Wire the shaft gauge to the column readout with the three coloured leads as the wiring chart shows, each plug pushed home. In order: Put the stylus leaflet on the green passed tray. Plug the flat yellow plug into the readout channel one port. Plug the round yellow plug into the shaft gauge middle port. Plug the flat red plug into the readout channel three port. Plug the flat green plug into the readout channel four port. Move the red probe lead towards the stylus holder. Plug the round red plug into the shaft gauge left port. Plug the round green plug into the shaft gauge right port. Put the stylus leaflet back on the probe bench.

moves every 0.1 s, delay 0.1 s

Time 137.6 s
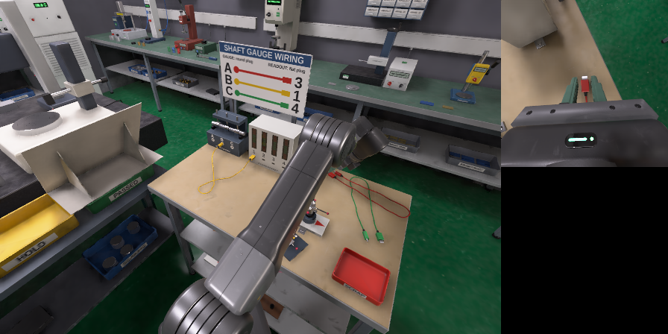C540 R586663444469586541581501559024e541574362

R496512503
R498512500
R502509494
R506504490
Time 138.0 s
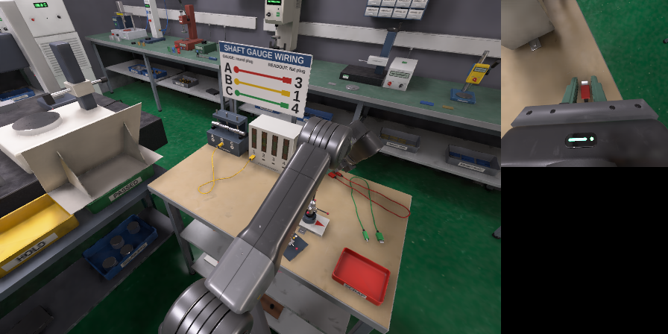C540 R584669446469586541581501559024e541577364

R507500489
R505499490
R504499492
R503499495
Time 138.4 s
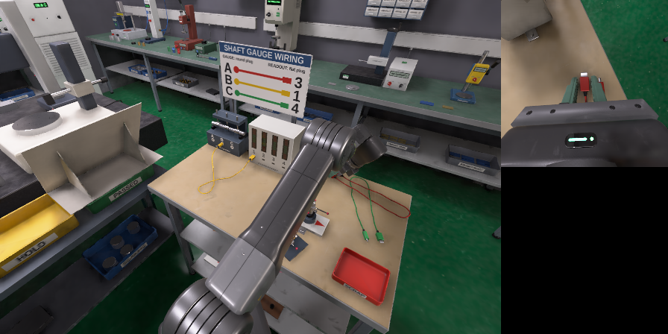C540 R587670443469586542581500559024e542576363

R501499497
hold
R499499499500501500476
hold
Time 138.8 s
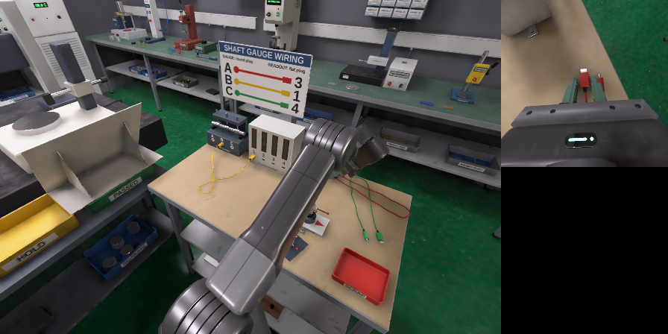C540 R588670441469586542581500559024e543576362

hold
hold
hold
hold
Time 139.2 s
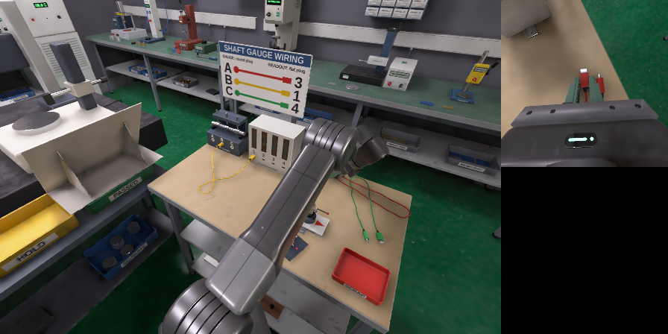C540 R588670441469586542581501558017e543576362

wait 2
R498493499500503500500
R495487499500507499500
R492480498500511499500
R489476497500514499500
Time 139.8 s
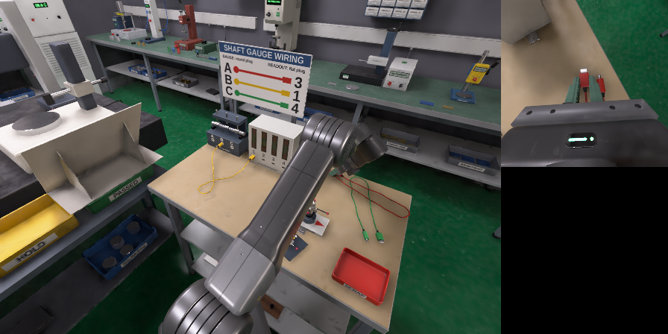C540 R586667441473586544585500552017e541573361

R486472496500519499500
R480470494499522500500
R473471492499524500500
R467475490499526500500
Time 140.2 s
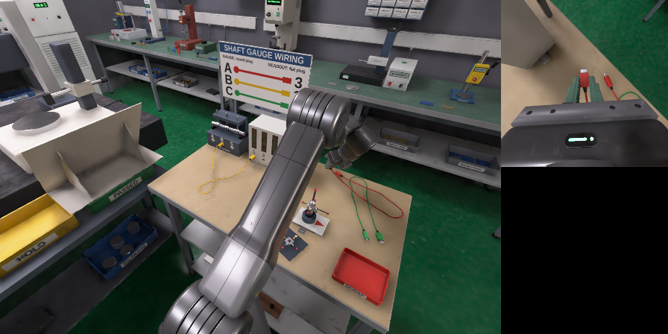C540 R580655440487586549597500525017e532557356

R459480487500526500500
R454485484500525499500
R451490481499523499500
R449494480499521500500
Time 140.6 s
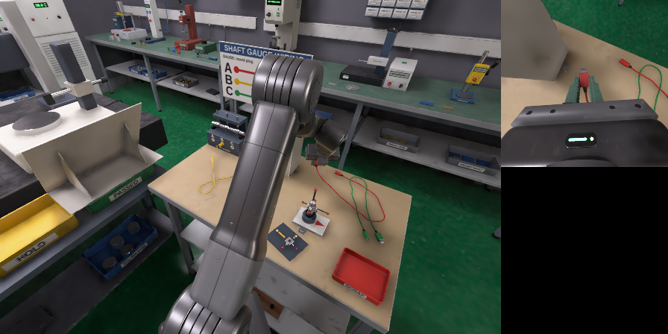C540 R562648434507586550599499487017e514539350

R448498481500518501500
R447500486500516501500
R447503497500513501500
R448507508500510500500
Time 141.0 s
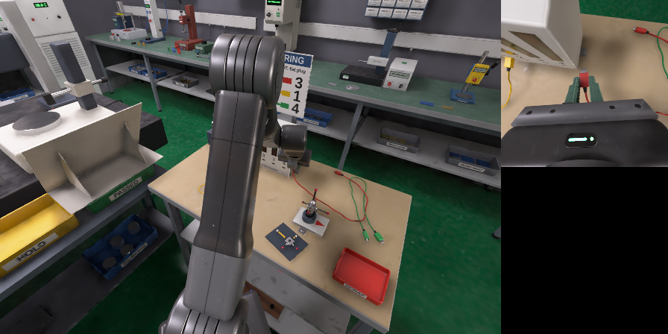C540 R540647428519587546593500463017e498531345

R455513517501509500500
R465518523502508500500
R476521523502508500500
R485520519501507500500
